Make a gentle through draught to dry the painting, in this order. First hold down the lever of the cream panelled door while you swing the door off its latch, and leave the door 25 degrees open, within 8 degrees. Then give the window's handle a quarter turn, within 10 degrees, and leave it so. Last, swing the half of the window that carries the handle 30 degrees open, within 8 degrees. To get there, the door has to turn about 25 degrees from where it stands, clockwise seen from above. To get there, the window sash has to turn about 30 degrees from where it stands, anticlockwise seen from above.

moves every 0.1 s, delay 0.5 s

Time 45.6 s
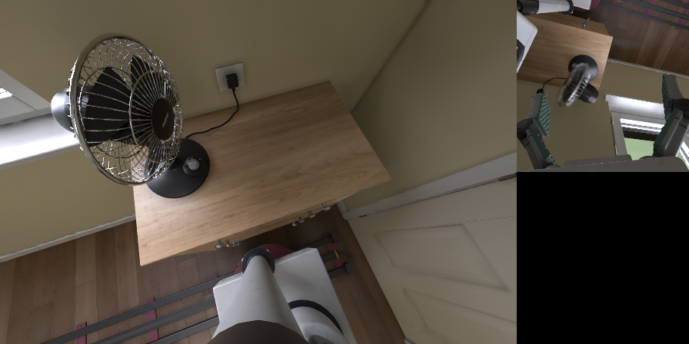C568 R452457237495600500425496434126e523483199 E571569

hold
E508491
E529468
E559434
E590401
E613376
E624364
E620367
E604385
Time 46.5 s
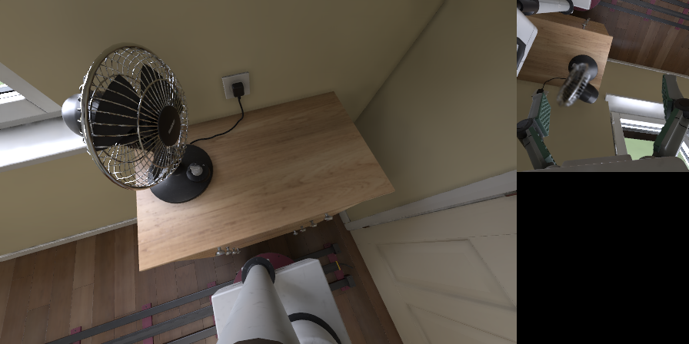C565 R452458239495600501421496438126e521484197 E575565

E576416
hold
hold
hold
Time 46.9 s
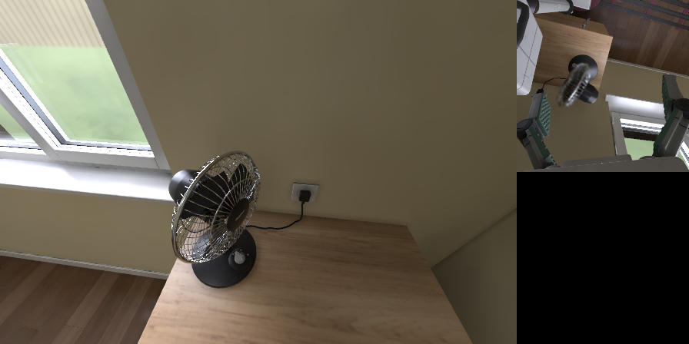C536 R457466255495600503402496480126e501492186 E601536

hold
hold
hold
hold
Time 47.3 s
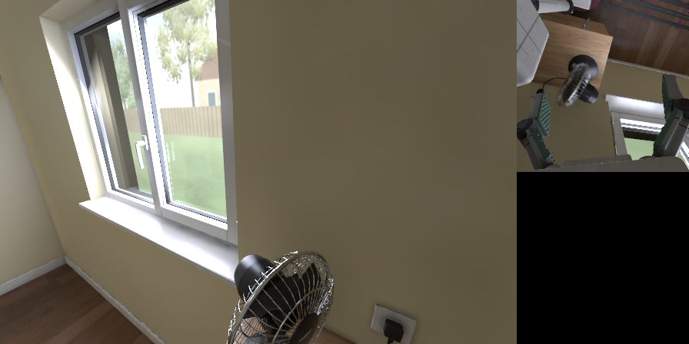C516 R467473266497600504401496511126e487499187 E619516

E497500
E485501
E464503
E438506
E411509
E386511
E363513
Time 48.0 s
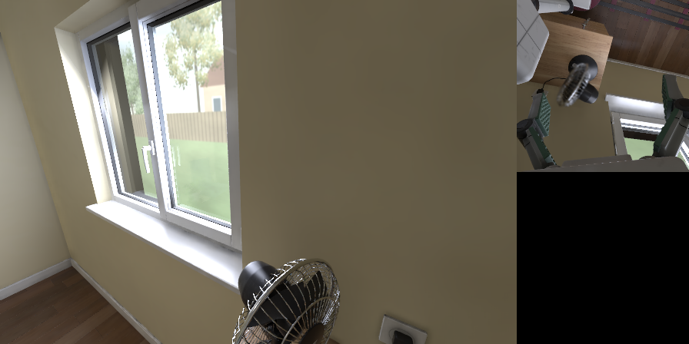C515 R467473266497600504401496512126e487499187 E620515

E345515
E332516
E323517
E319517
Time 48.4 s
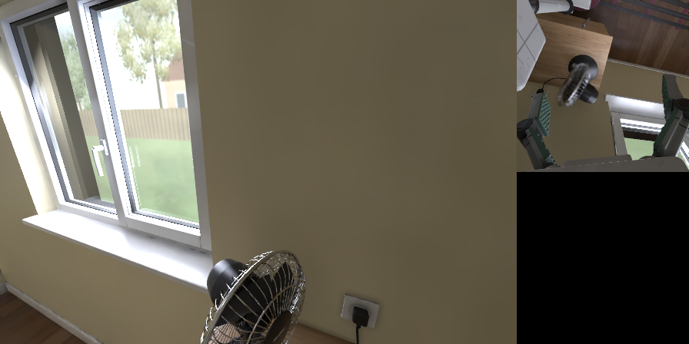C516 R460472258496600504400496491126e496499185 E608516

E320517
E326517
E337516
E353515
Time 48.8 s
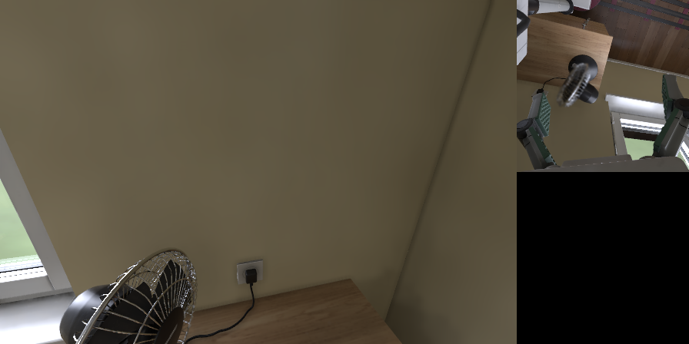C519 R452471228495600500424496435126e523498189 E572520

E373512
E397510
E424507
E453505
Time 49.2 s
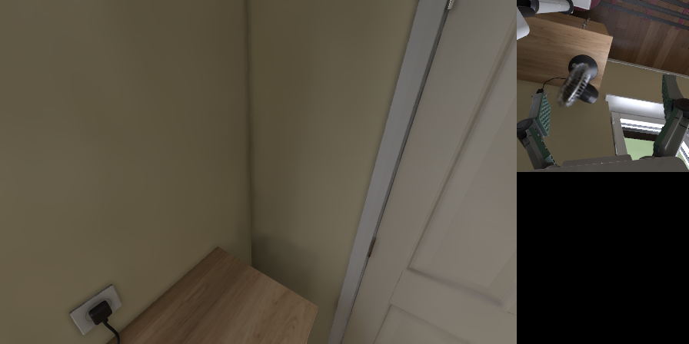C524 R466470194496600497490496401126e545496215 E529524

hold
hold
hold
hold
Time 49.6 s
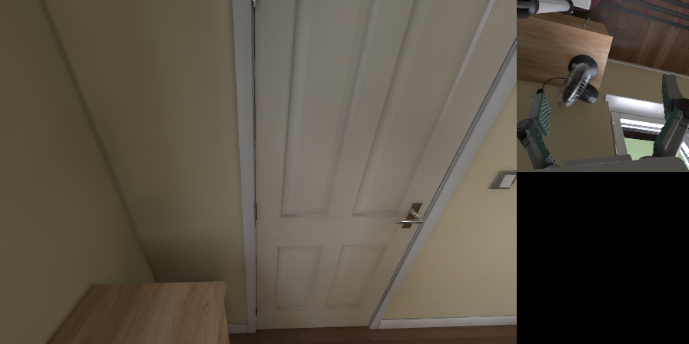C527 R492469180498600495546496411126e546495241 E495527

hold
hold
R495499504497502503500
R490498509493505506500
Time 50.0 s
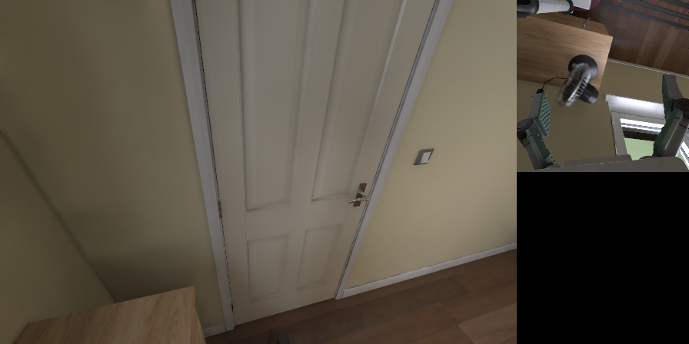C528 R500468179499600495560496420126e544495248 E486528

R485497514489507509500
R481497517488509510500
R478496519487510512500
R475494522487512513500
R473492526487514513500
R470491528487516513500
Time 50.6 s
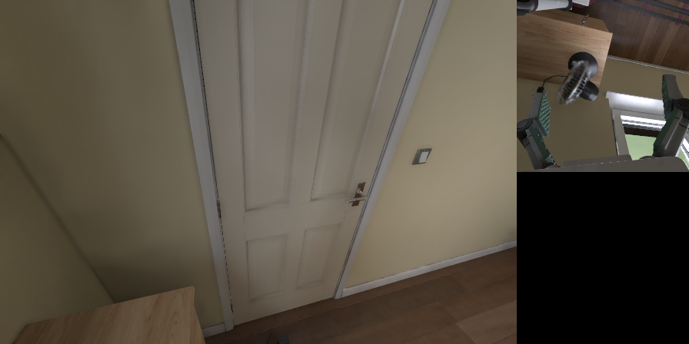C528 R499468180496600492558495419126e546494250 E486528

R467491530488517513500
R467490533489518512500
R467489535490520511500
R465488536491521509500
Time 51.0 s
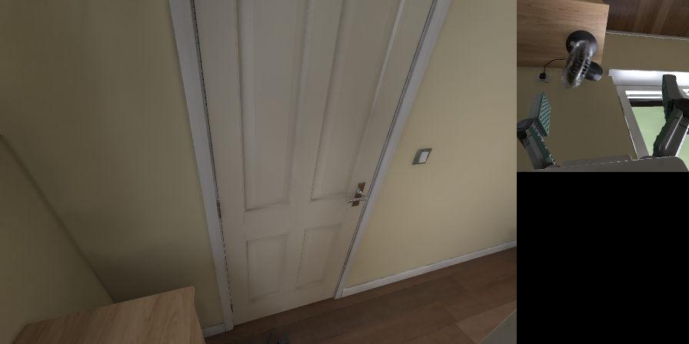C528 R492467187482596478549490414126e554495261 E486528

R465488539492522508500
R465489541493523506500
R467490543494524505500
R468491544494524503500
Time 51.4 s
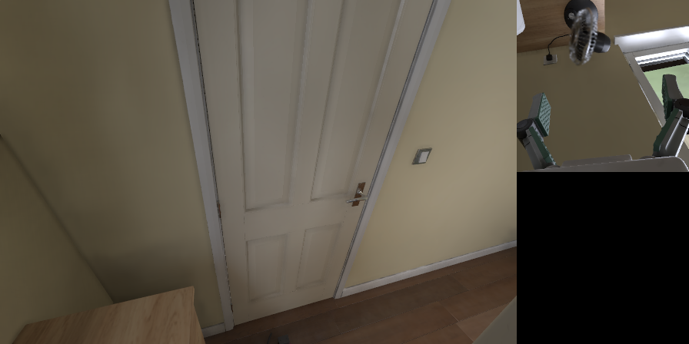C528 R481464197464588470534482408126e564496268 E486528

R471492545494524502500
R473493546494524501500
R476494547494524501500
R479495547494524501500
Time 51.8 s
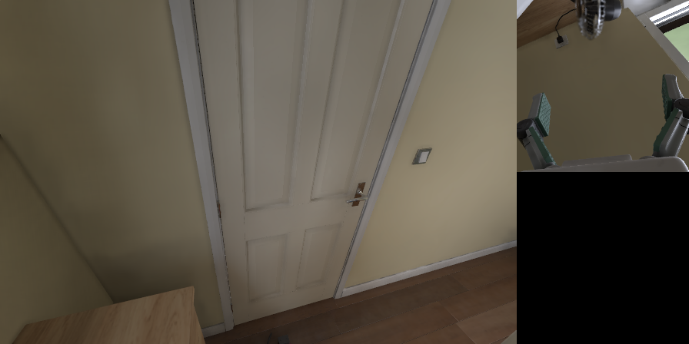C528 R469460210449581472512474404126e570497266 E486528

R481496547493524501500
R484497547493524501500
R487498547492524501500
R490499547492524501500
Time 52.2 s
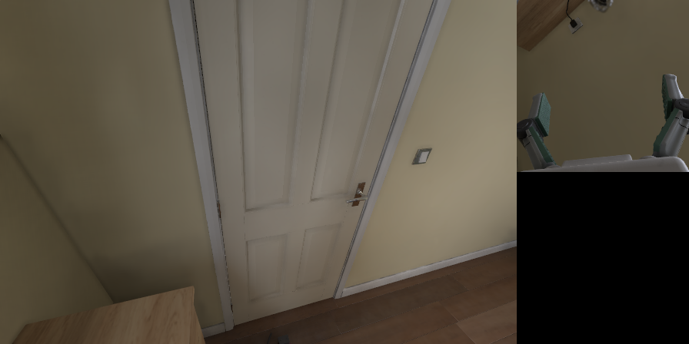C528 R459457225440578481486466407126e570497261 E486528

R493500547492524501500
R495501547492524501500
R497502546492523501500
R499503546492523501500
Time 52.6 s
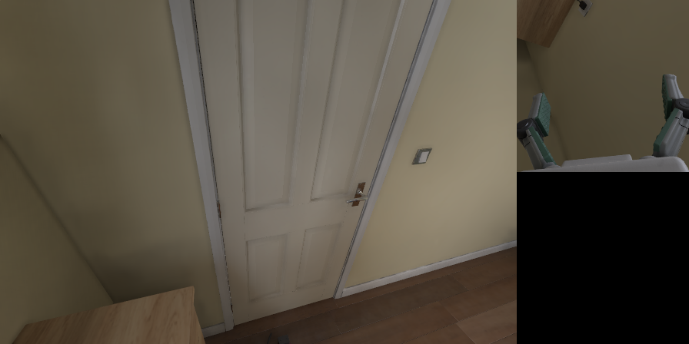C528 R452455241436576492461458418126e569496257 E486528

R501503545492523501500
R502504545491523501500
R504505545491523501500
R505506545491523502500
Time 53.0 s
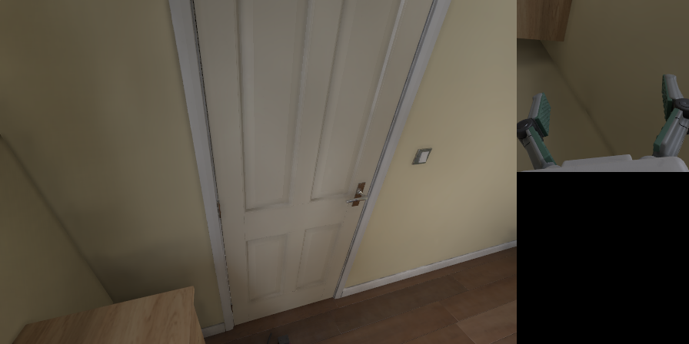C528 R449455258434575502441450436126e569496253 E486528

R506507544491523502500
R508508543492523502500
R509509543492524502500
R510510543492524502500
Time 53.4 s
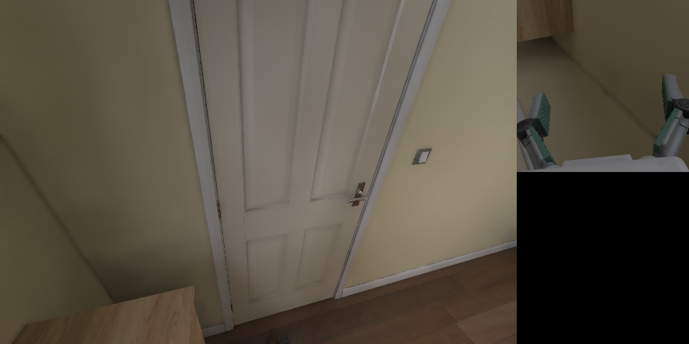C528 R449456273435575511428443460126e569496250 E486528

R511511543491523503500
R512512542491523503500
R513513542491523503500
R515513541492523503500
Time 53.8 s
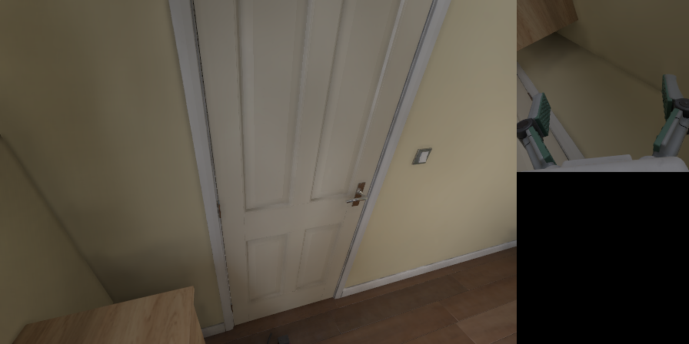C528 R451458288437575520423438487126e568497246 E486528

R516514541492523503500
R517515540492523504500
R519517539492523504500
R520518538492523505500
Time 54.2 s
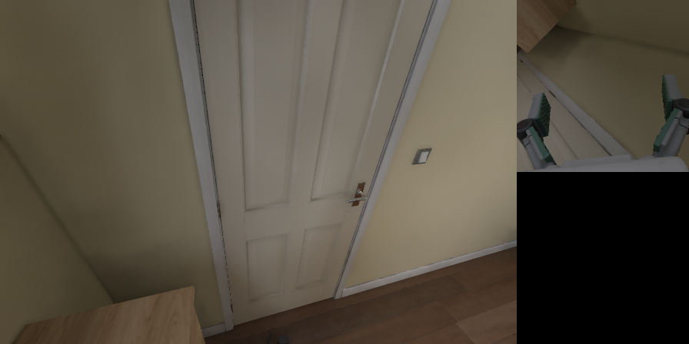C528 R455462303441575529425435515126e568497243 E486528

R521519537493523505500
R522520536493523505496
R523521535493523505500
R523521532493521506500
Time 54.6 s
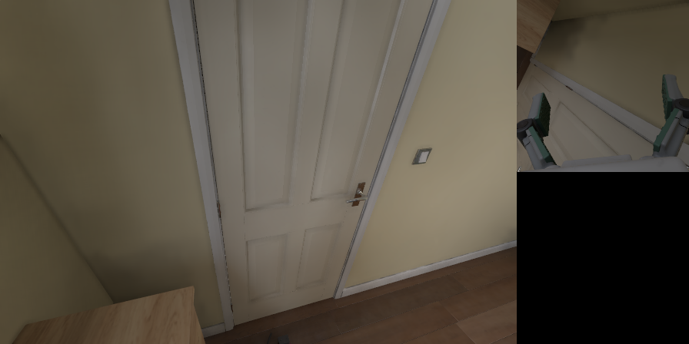C528 R460467317446576536436435541126e568497239 E486528

R517515521496515504500
R509508510498508502500
hold
hold
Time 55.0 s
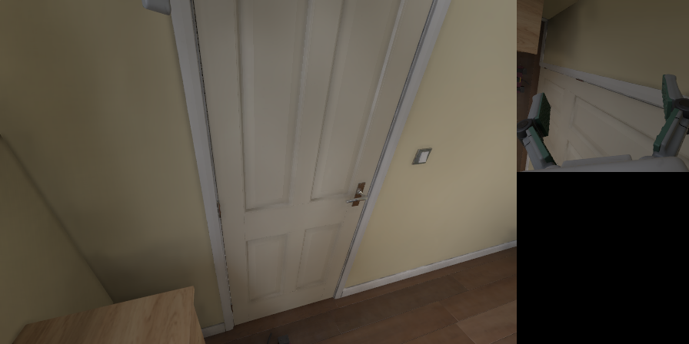C528 R467473330452576543454436562124e568498235 E486528

hold
R508509510498508502497
R517517520496515505493
R525525526495520508500
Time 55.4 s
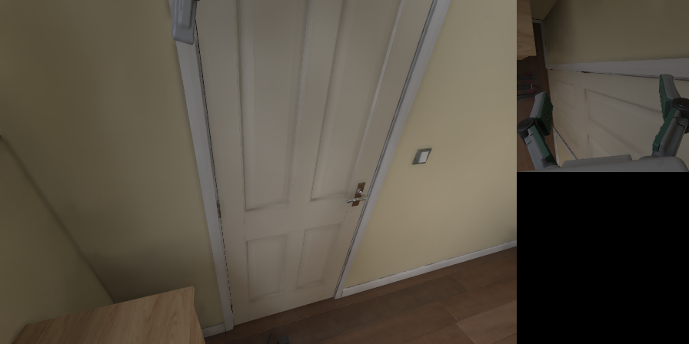C528 R473479339456576547471438573122e568499231 E486528

R528527526495522508496
R528529525495522509500
R528530525495522509495
R529531524495522509500
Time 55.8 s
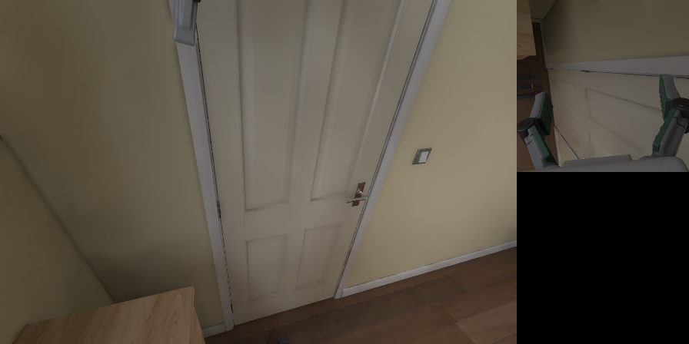C528 R474479339457577548473439574122e568499231 E486528

R530532522496522509494
R530534521496522509500
R531535520496522509494
R532536520496522509500
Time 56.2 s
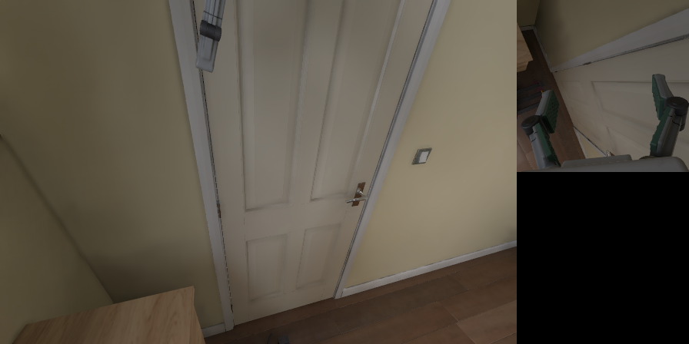C528 R483488348462576553499442582111e568500225 E486528

R532537520497522509494
R533538520497522510500
R533539519498522510494
R534540519498522510500
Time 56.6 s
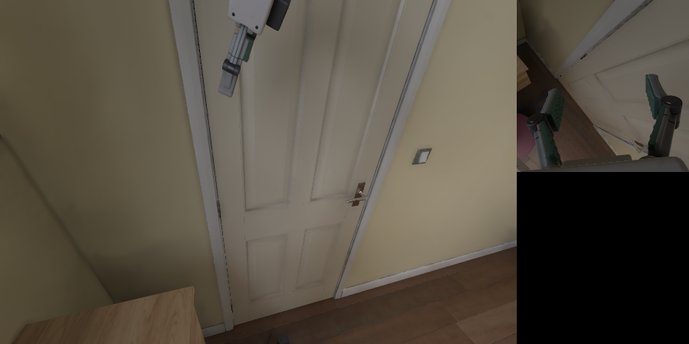C528 R493500356467575558527448581100e567502218 E486528

R535541519498522509494
R536542519497522509500
R537542518497522509495
R538542518498523509500
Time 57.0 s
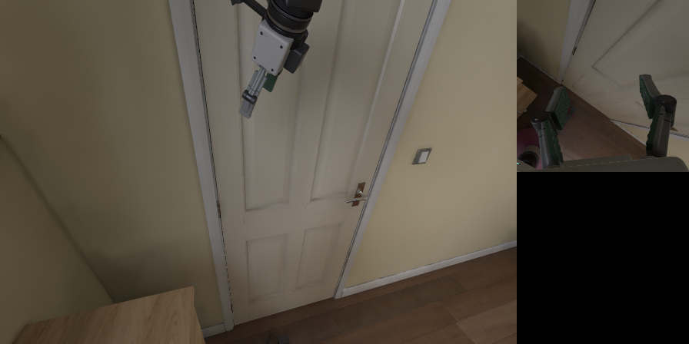C528 R504513363474574563553456573088e565504212 E486528

R539541518498523509495
R539541518498522510500
R540541518498522510497
R540540518498522510500
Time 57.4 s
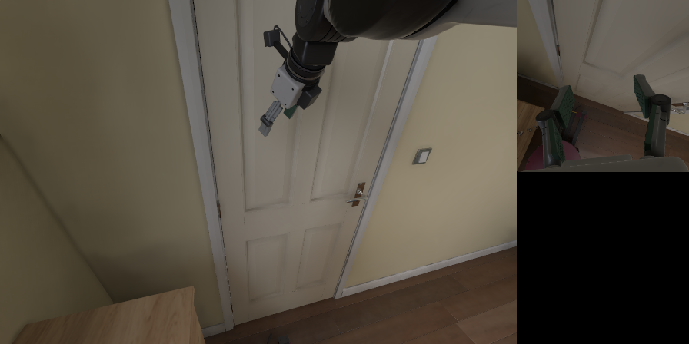C528 R516527370482572567575466557076e561505208 E486528

R540539517498522510497
R541538517497521511500
R542538517497521511500
R542537518497521511500
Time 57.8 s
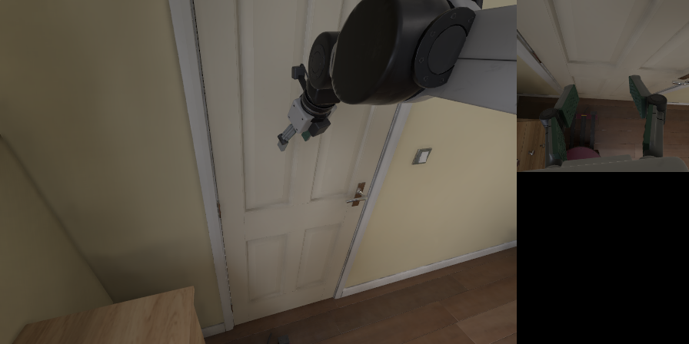C528 R530542377492573568591478535066e556505208 E486528

R541537518498521512500
R542536518498521512500
R542535518498521513500
R542534519498520513500
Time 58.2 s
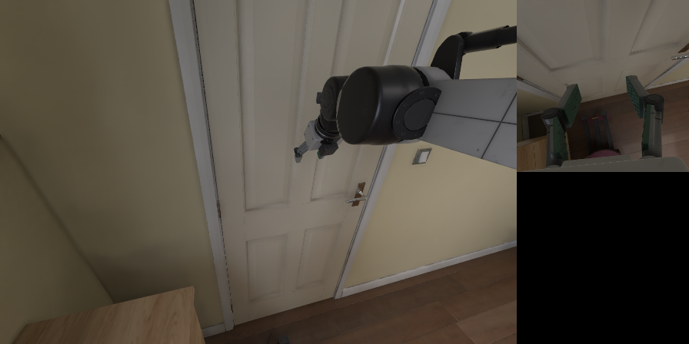C528 R544556383500574568599491511060e550502213 E486528

R542534519498519514500
R543533519498519515500
R543533519498519515500
R543532520498518516500
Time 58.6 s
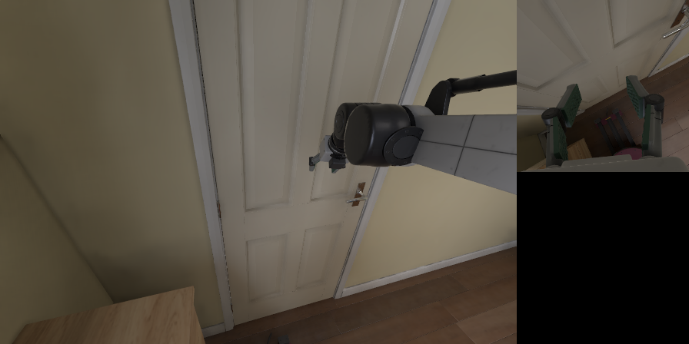C528 R558569389505576565599506486060e546499223 E486528

R543532520499518516500
R543532521499517517500
R542532522499517517500
R542531523500516518500
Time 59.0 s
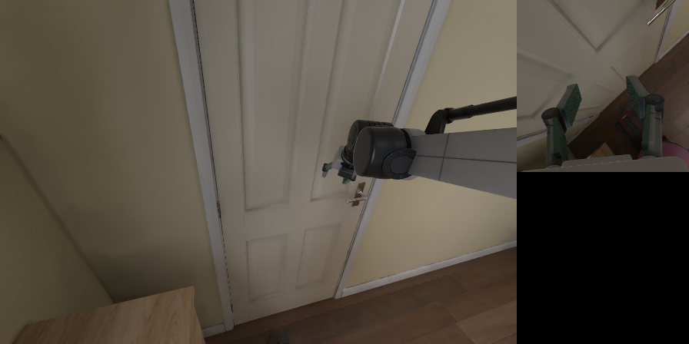C528 R573581395507578562590522463060e545496238 E486528

R542530523500515518500
R542529522501514518500
R540528522501513518500
R537526521501512517500
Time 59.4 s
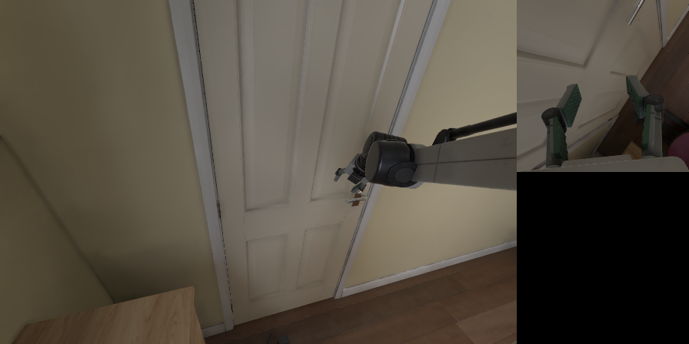C528 R588592403504580560574538445060e548494255 E486528

R533523519501511516500
R529520517502509514500
R527519516502508513500
R524517515502507512500
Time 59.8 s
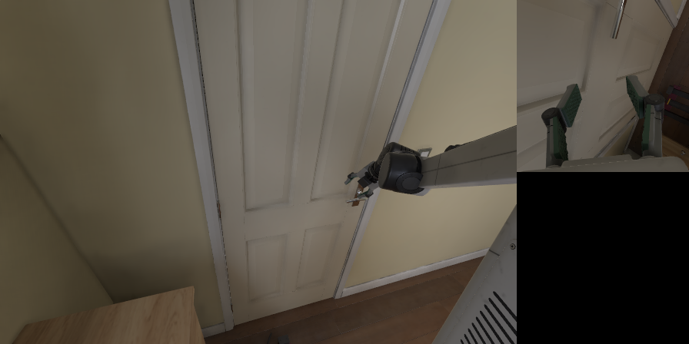C528 R603603410497580560553552433060e557496273 E486528

R521514513501506510500
R514509509501504507500
hold
hold
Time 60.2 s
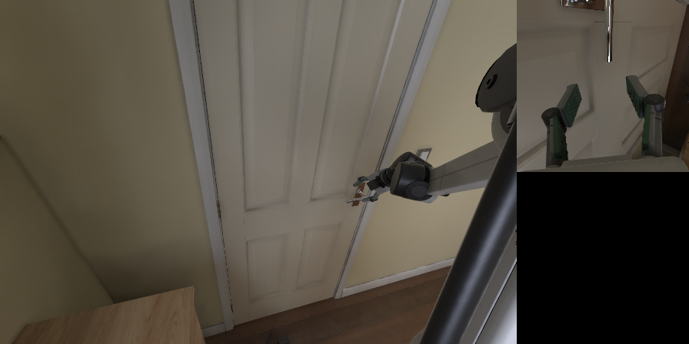C528 R615611417490578562532562428060e567501286 E486528

hold
R499512507
R498525515
R497535522
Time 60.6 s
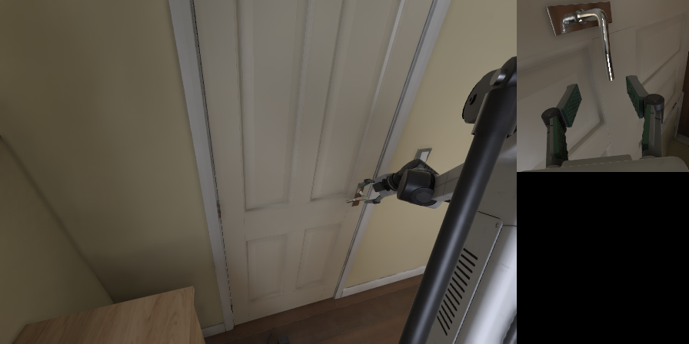C528 R622617422485575565518566428060e574505294 E486528

R497537523
R496533522
R496529522
R495524519
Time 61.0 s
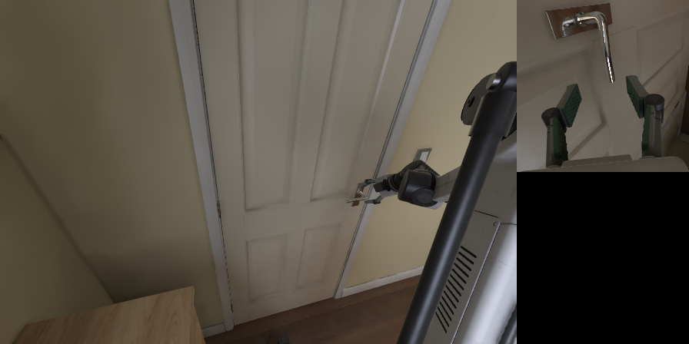C528 R623617423484574565517567428060e575506295 E486528

R496518515
R498511509
hold
hold
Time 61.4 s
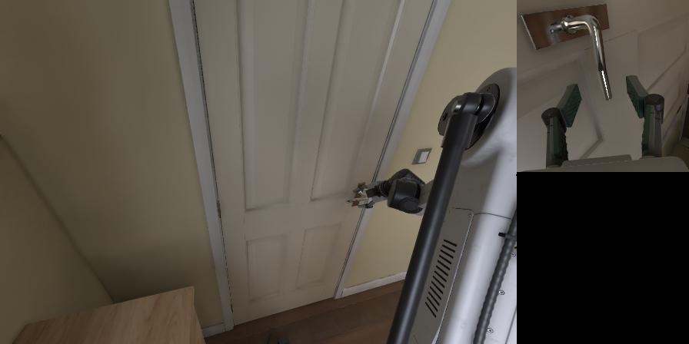C528 R622630430484574565517567428060e580512305 E486528

R500500500500500500460
R500500500500500500460
R500500500500500500460
R500500500500500500460
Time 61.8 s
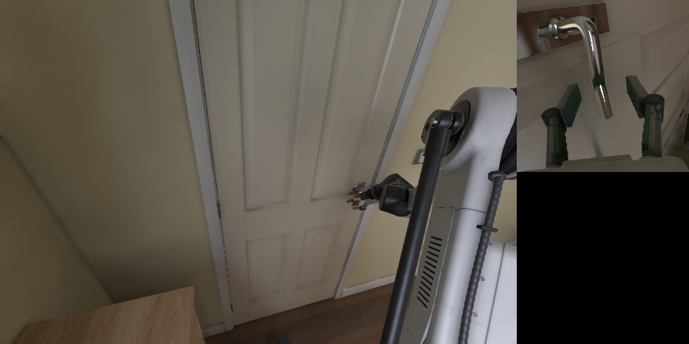C528 R621637436484574565517567428060e582516312 E486528

R500500500500500500462
hold
hold
hold
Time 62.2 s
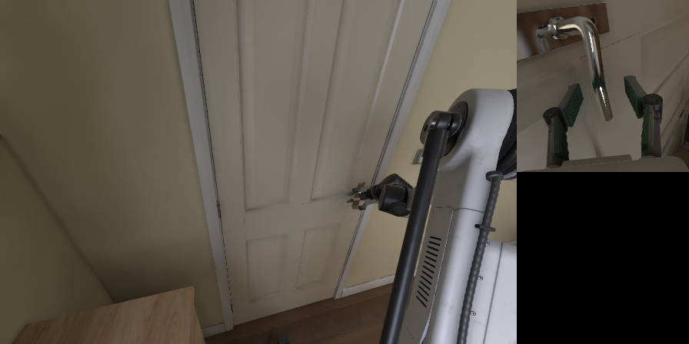C528 R621637436484574565517567428050e582517312 E486528

hold
hold
R500505500502500493500
R501510501503500486500
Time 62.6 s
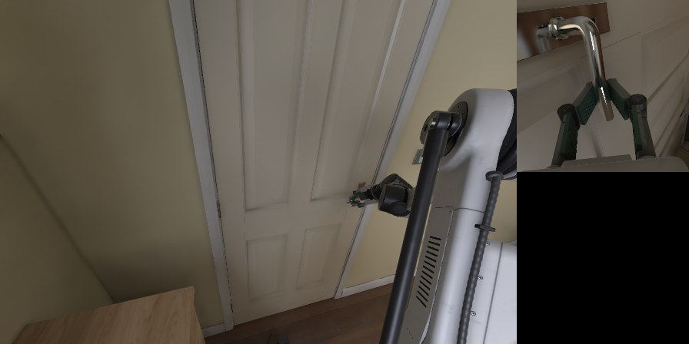C528 R621637436484574565517567428011e582517312 E486528

R502514501505500480500
R503515501505500478500
R504516501505500477500
R505516501505500477500
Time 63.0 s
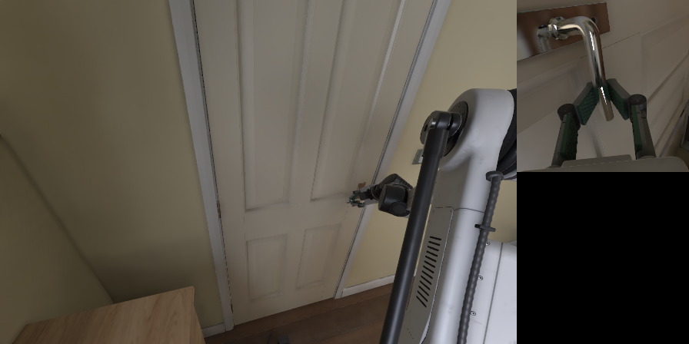C528 R621637436485574565517567428010e582517312 E486528

R506516502505500477500
R507516502505500477500
R508515502505500478500
R508513502504500481500
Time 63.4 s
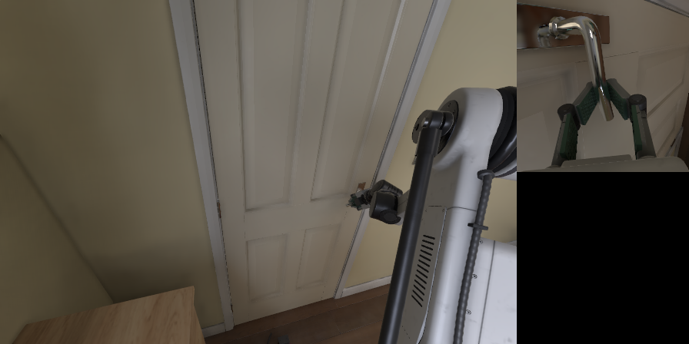C528 R621641437502572569533565432010e579516313 E486528

R507510498503500486500
R505507493502501491500
R505505482501503495500
R505504470500505498500
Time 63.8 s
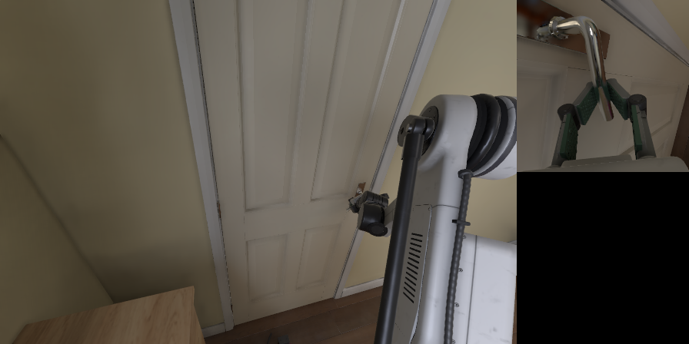C528 R624646437522563574550558436010e577519318 E486528

R506504456499507499500
R506504446499509500500
R505504439499511500500
R502504437499511501500
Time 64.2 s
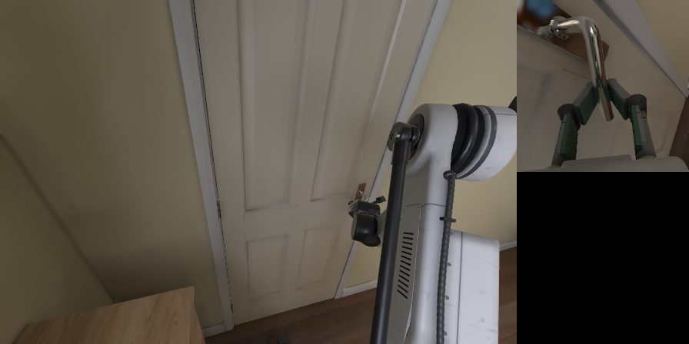C528 R626649436533555576559551438010e577522322 E486528

R498502439499511505500
R495499444499510510500
R491495452499509516500
R489492461499507520500
